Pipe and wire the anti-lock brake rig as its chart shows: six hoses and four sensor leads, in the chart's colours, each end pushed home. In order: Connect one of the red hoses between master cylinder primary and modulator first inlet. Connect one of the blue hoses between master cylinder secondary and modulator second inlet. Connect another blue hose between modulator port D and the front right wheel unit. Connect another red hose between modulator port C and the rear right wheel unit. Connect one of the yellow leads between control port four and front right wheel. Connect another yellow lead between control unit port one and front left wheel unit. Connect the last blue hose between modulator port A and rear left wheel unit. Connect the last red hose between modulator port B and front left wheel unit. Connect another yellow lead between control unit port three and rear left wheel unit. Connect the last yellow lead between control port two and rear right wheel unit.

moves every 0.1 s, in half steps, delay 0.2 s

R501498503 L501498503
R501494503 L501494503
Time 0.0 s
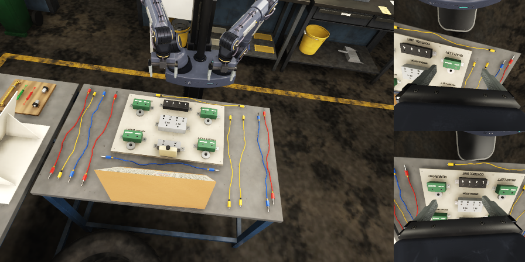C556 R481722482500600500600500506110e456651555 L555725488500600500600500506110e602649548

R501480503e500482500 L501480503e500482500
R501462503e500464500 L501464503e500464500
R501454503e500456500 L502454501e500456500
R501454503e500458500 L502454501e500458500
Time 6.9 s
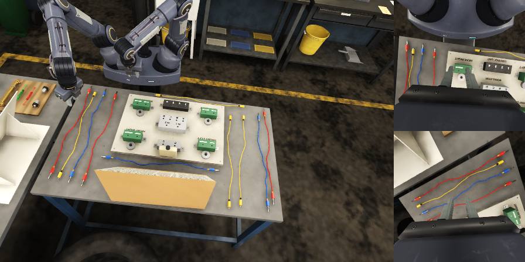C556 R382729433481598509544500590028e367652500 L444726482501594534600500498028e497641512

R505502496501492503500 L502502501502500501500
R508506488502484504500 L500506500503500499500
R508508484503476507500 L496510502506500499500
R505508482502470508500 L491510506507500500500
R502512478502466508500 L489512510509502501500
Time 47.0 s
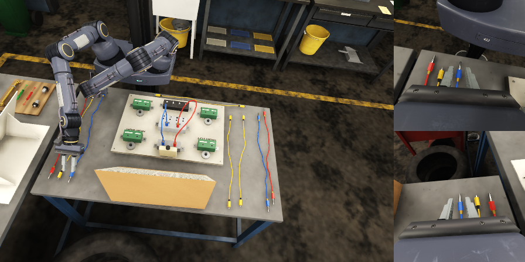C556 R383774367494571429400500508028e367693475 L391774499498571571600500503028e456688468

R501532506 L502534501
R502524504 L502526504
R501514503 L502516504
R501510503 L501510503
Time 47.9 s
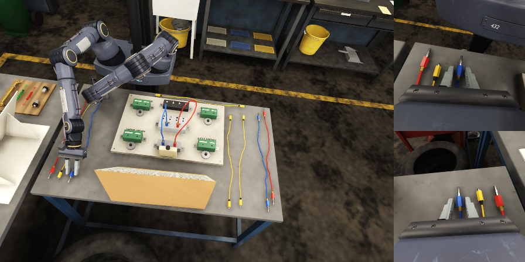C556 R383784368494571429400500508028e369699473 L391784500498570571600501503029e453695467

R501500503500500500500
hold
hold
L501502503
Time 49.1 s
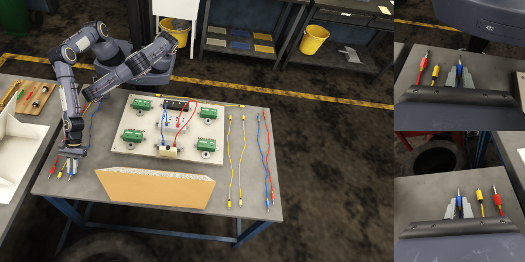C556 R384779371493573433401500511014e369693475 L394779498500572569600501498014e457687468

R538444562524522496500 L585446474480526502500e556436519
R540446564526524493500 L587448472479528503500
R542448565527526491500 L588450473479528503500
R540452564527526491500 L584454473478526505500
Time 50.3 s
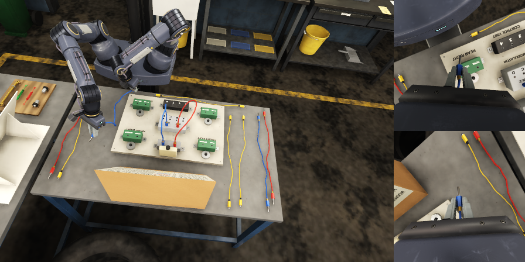C556 R408750406488598483419500559014e377674482 L444751481515596525585501447014e495652493

R539470544519526481500 L558470476481518514500
R538472541519526481500 L556474476483518515500
R536476540516526482500 L551478480483516515500
R535478534516528479500 L547478478482514517500
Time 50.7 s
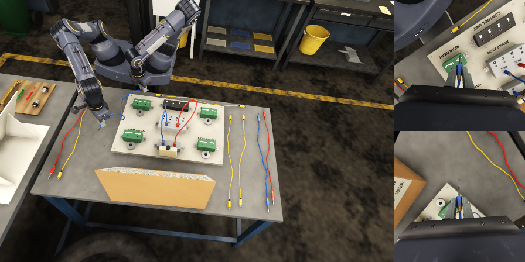C556 R418742417501600501434500575014e377672484 L459744475506599508574501433014e509644513

R533480530514528478500 L542480479482514517500
R532484525512528477500 L537486479484512518500
R534488522511528479500 L533490481484510518500
R531494518508526479500 L531492482484508518500
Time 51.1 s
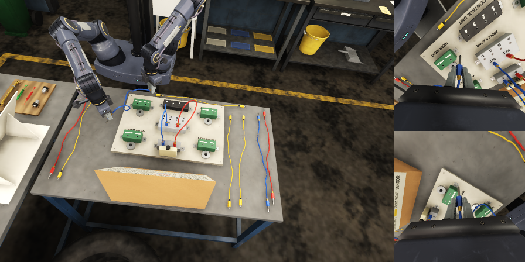C556 R426738424518598510452500588014e373671485 L469739470493600495566501425014e512641529

R531498515507528478500 L532496480484508518500
R530500509508530477500 L529500481485508519500
R529502507507528478500 L526502481485508519500
R529508502504528479500 L523506479484508521500
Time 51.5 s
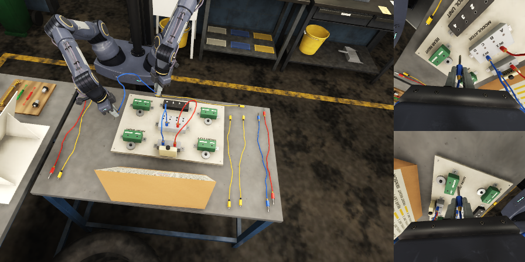C556 R432737427533594511469500595014e370670486 L475739466481597486562500421014e511639536

R529512499502530478500 L523510479483508523500
R529516495501530477500 L521514478484506521500
R529518492500530478500 L518518479484506521500
R529526488500530478500 L517524477484506521500
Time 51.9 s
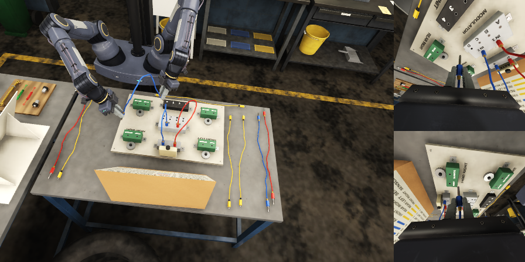C556 R439739427550586505490499600014e365670487 L481740461464590477557501418014e512639536

R529532485498530480500 L515528476484506521500
R528536482497528482500 L510532478484504521500
R526538481495524485500 L504534479488502519500
R523538482496520488500 L499536483490502515500
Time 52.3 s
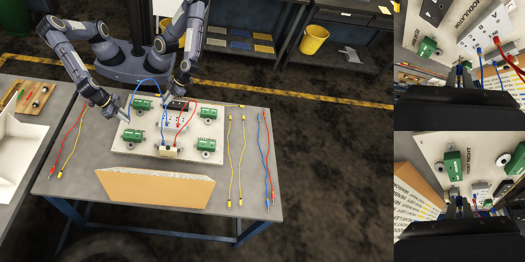C556 R445745424563577492513499599014e362672486 L485746455449580469553501415014e518643530

R521536485496516491500 L494536487492502512500
R515530491 L491528492
R512522496499504497500 L490520496497500501500
L493508500
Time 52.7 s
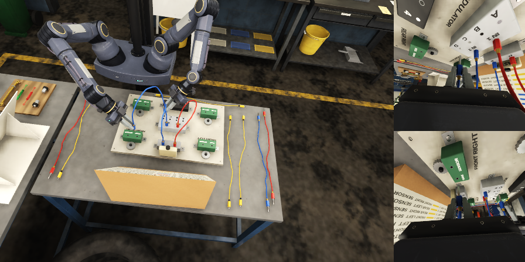C556 R451753420568571480529500596014e362677483 L485754451439571464552501414014e529652522

hold
hold
hold
hold
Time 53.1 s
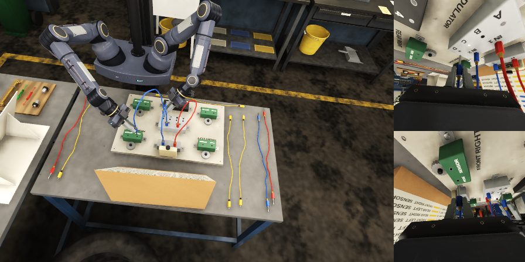C556 R453756419568570479530499595014e363679481 L484756450439570463552500415014e531654520

hold
R497498501
L496498502
R496498502
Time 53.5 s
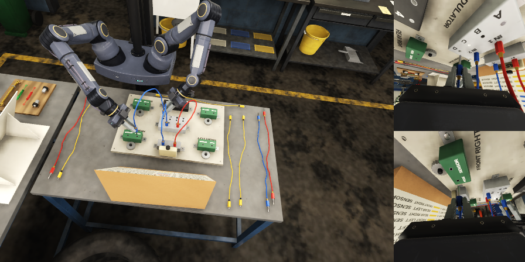C556 R453756419568570479530499595014e363680481 L484756450439570463552500414014e531654520

hold
hold
hold
R501510503 L498506503
R500520504499500502500 L497514505
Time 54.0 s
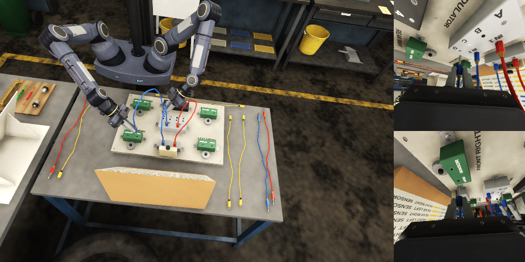C556 R452756419568570479530499595014e363680481 L484756450439570463552500414014e531654520

R498520503 L498516503
R499514502 L499512502
R499516502 L498514503
R498516503 L498516503500500500500
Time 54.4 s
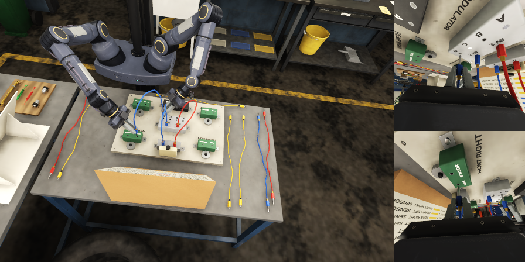C556 R453760419568570478530500595014e363682480 L484759450439570463552500414014e533657518

L499510502
R497502501
L498498503500500500500
hold
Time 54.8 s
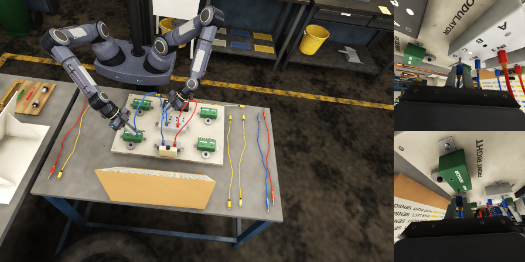C556 R453763419568570479530500595014e363683479 L484762450439570463552500414014e535659517

R499500502 L499500502
R499512502 L499512502
R499526502 L498526503
R497534501 L499534502
R497534501 L499532502
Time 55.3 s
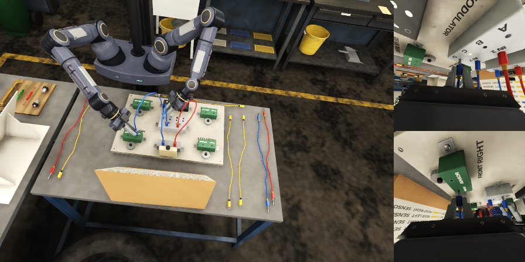C556 R453764419568570478530500595014e363684479 L484764450439570463552500414014e535659517

R497534501 L499532502
R499528502 L499520502
L499518502
hold
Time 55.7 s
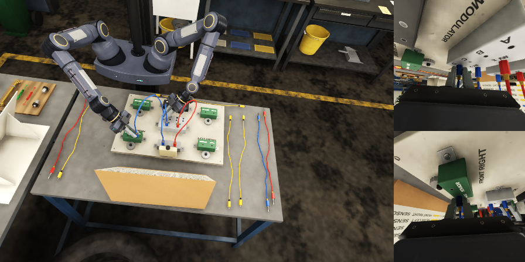C556 R453768419569569478530500595014e363688478 L484767450438569463551500414014e539664515

hold
R499508502 L499510502
R499502502501500503514 L499502502502500497514
R499500502
L499500502
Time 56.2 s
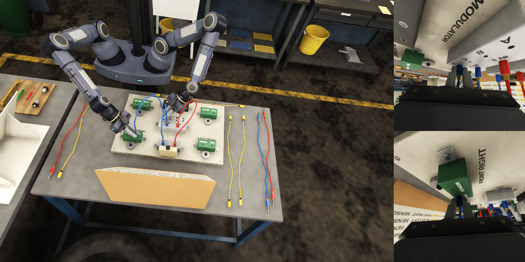C556 R453768419569570478530500595014e363688478 L484767450438569463551500414014e539664515

hold
L498500503
hold
R495496504 L500496504
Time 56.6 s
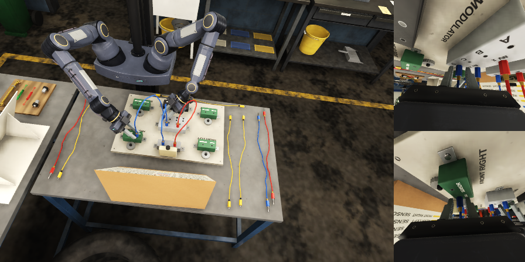C556 R453768419568570478530500595028e363687478 L484768450439570463551500414028e538663515

R487490506500498500500 L506480509
R475480510500494500500 L512464515502500497500
R456474517501486503500 L513454525506498490500
R437472521502478508500 L508452531511496483500
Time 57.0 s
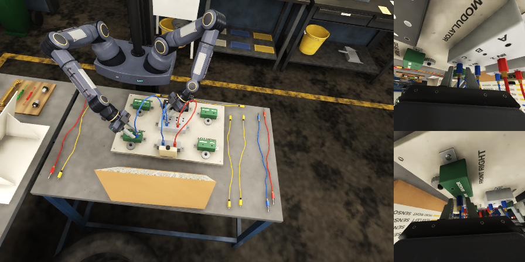C556 R450766420568570480529500596028e361686479 L485764452440571464552500414028e536659517

R428476523502470511500 L496464536514496478500
R426482519502466511500 L489476536516496475500
R434490515501468513500 L484486533516494475500
R440494512500472512500 L482492529514494478500
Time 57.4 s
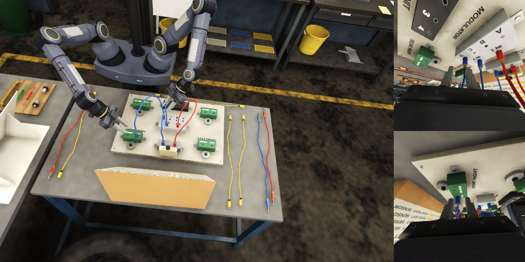C556 R436761424566575494508500600028e352684483 L485756459453583470554500416028e521646525

R450496511500474512500 L481494526515494481500
R455496507500476512500 L480496523514494483500
R456498505500476512500 L478498524514492483500
R457500504499476513500 L478500524514492483500
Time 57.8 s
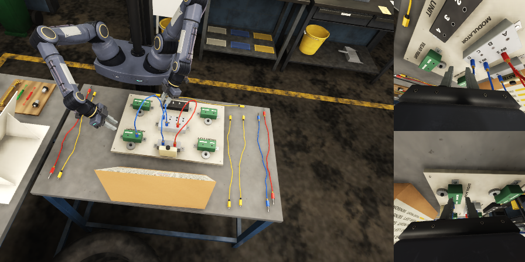C556 R425760426560580505490500600028e350684483 L482755463466591476557500418028e515642527

R456500503496476514500 L476500523514492483500
R455500500496474514500 L472502525515490481500
R452500498495474516500 L468502527517488480500
R451502495493472519500 L463502528517486480500
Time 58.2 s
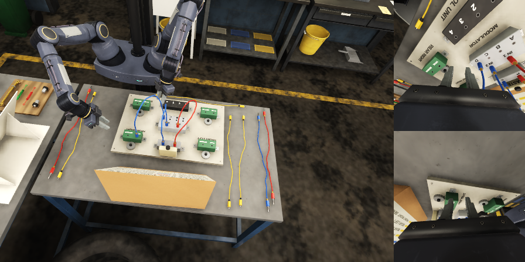C556 R416760426550586514472501596028e351684483 L477755468479597484562500422028e511641527

R450502492492470521500 L458502528517486480500
R452502490492470521500 L458502528519486481500
R452502486487470520500 L455502526519484481500
R455502481484472521500 L452502526519482481500
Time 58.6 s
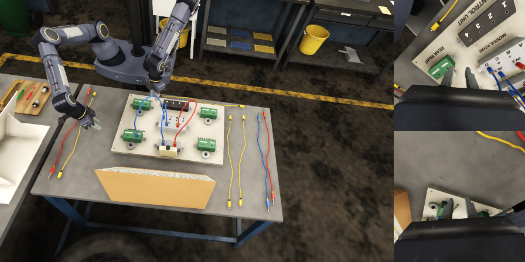C556 R403761424531593518449500586028e355684482 L467756475497600498571500429028e504641518

R455502478484474521500 L447502528520482484500
R455502474484474521500 L441502526519480486500
R457504470483474520500 L435504527518480487500
R459504467480474520500 L431504527518480490500
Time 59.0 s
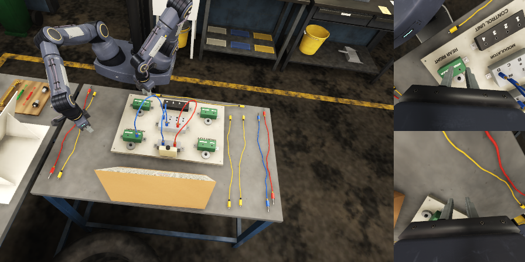C556 R393762418513598512432500574028e357682482 L456756480510599513580500440028e494643506

R459502464478474519500 L425506528518480490500
R459502460477476518500 L421506528518478490500
R460504458476476515500 L419508527520478491500
R461504456475476517500 L416508527519478493500
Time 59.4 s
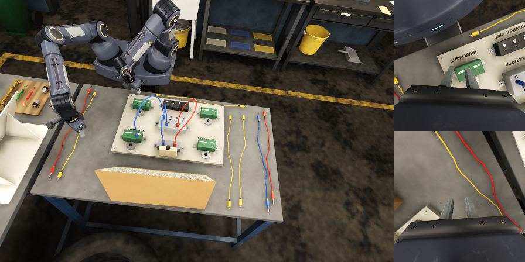C556 R384763410498600497419500559028e358681482 L439758485515595528588500453028e481648496

R461504454473478516500 L412510527519478493500
R463504450473478513500 L406510528519476493500
R461506449473478513500 L405512527519476496500
R466504450473478513500 L405512527518476497500
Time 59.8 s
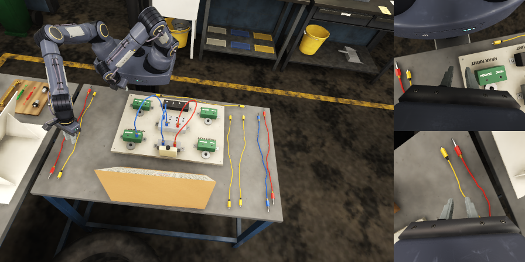C556 R377764401490597479411500546028e358680482 L423759490515589542594500467028e470653490

R467504448472478511500 L403514526518476497500e443552471
R467506448470478509500 L400514526517476499500e443556473
R466510445469478508500 L396518526517474499500
R470510447470480507500 L400520524517476499500
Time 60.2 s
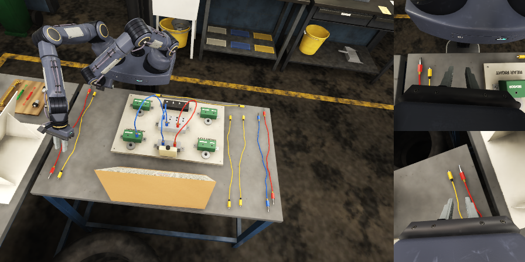C556 R368766387487588455404500528028e354682483 L398763496507581558599500487028e452667482

R472510451472482506500 L407520524516476501500
R475512453473484504500 L415522522512478503500
R482514465479486503500 L434522515508484503500
R487516475485490502500 L449522510506488502500
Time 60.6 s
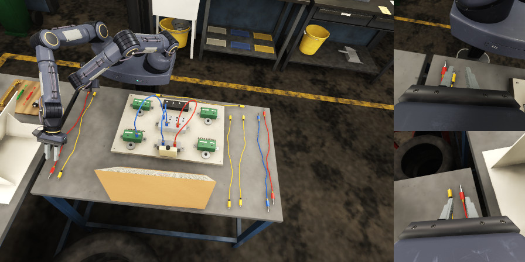C556 R361769376491576436401500514028e351687481 L377768501497573568600500505028e440679480

R494516484490494501500 L467520507505492503500
R495514492494498501500 L483518504503494502500
R499508497 L496510502
L501502503
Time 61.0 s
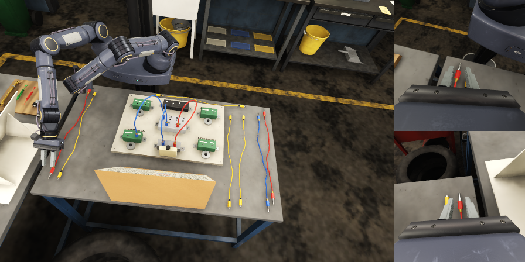C556 R359773372494571430400500509028e350692480 L368772503492570571599500511028e435686480

R502498504498500499500
R502498504
hold
hold
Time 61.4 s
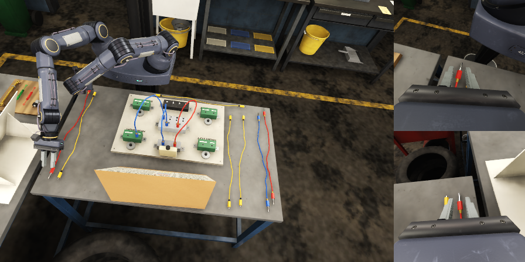C556 R359773371494571429400500509028e350692480 L368773503492570570599500511028e435686480

hold
R503496502 L504498500
R505496503e496506500 L506498502
hold
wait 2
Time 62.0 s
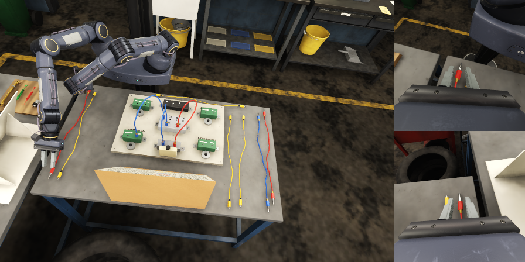C556 R359773371494571429400500509028e350692480 L369773503492570570599500511028e435686480

R503518502 L499520502
R503536502502500501500 L499538502498500499500
R503540502 L500542500
R503534502 L500536500
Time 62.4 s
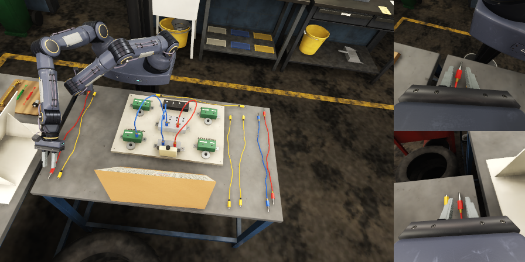C556 R359777371494571430400500509028e351695479 L368777503492571570599500511028e434689479

R503524502 L502526501
R501516503 L502518501
R502508504 L502510501
R502504504 L502506501
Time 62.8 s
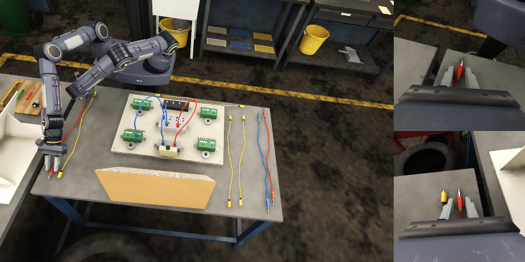C556 R359783371494571430400500509028e352698478 L368783503492571570599500511028e432692479

R503502502
hold
hold
R503502502500500500472 L503502502500500500472
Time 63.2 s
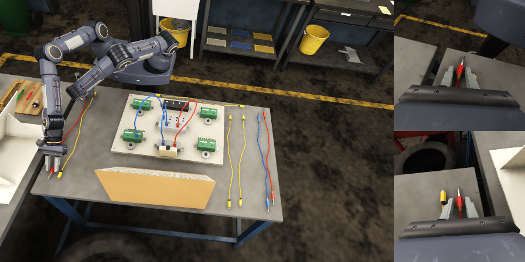C556 R359784371494571430400500509028e352699477 L368784502492571570599500511028e432693479

hold
hold
hold
hold
hold
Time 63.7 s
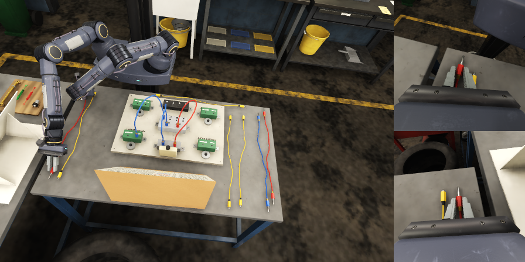C556 R359784371494571430400500509015e352699477 L368784502492571570599500512015e432694479

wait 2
R508486510503500499500 L516486501497504501500
R513472520507502500500 L532470499496510500500
R522464533512506500500 L555462495493516500500
R529466547517508499500 L577464495491522499500
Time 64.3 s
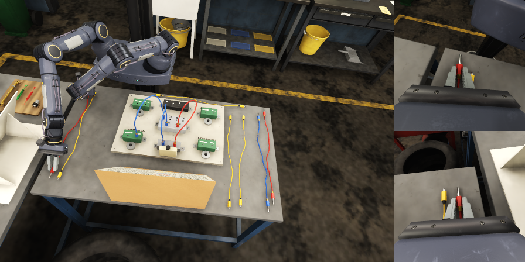C556 R360782372494572431400500509014e352698478 L370782502493571570600500509014e433692479

R536470556521510497500 L595466489488526500500
R540474564527512496500 L604468486487530501500
R542476567527512496500 L610470484486532500500
R544478568528514494500 L610472484485532502500e558442509
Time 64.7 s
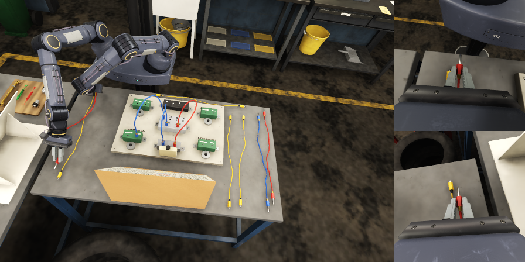C556 R367775384490582444401500517014e353686481 L390774499506577563599501490014e443677480

R545480571528514494500 L610474484483530504500e563444512
R549480572530514493500 L610476480483530504500e565442520
R547482571529516492500 L607476481481530504500e567444526
R550484570530518491500 L606478480480530506500e571446531
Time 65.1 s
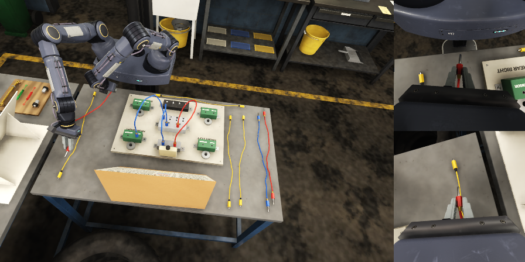C556 R376771398489591460403500525014e355680484 L411769496516584552595501470014e454666482

R551482573531518489500 L605478477480528509500
R553482574531520489500 L603480476479528510500
R555482570529520488500 L596480476478524512500
R556482569529520485500 L590482474479522515500
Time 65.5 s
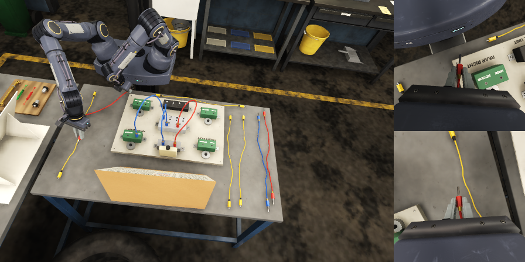C556 R387767415493599486408500540014e358675485 L437764491520592533585500448014e474652491

R552484567529522485500 L583482474479518515500
R555484563527524484500 L577484473478516517500
R556484562525524483500 L568484472477514518500
R555482559525524483500 L562484470477510518500
